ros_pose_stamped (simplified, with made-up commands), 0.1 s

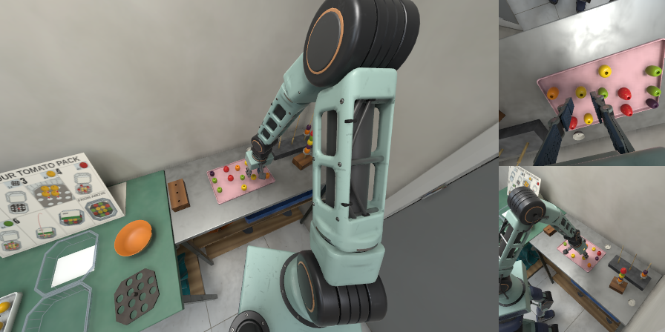R 455 186 67, 22 13 -97, -50 87 0, 41. Camera -6 145 716, 60 8 -79, 14 -99 0
pose: {position: {x: 0.4548, y: 0.1862, z: 0.0667}, orientation: {x: -0.256, y: 0.958, z: 0.032, w: 0.126}}
gripper: {position: 0.0412}

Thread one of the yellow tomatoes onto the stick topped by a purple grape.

pose: {position: {x: 0.4548, y: 0.1861, z: 0.0632}, orientation: {x: -0.256, y: 0.958, z: 0.033, w: 0.125}}
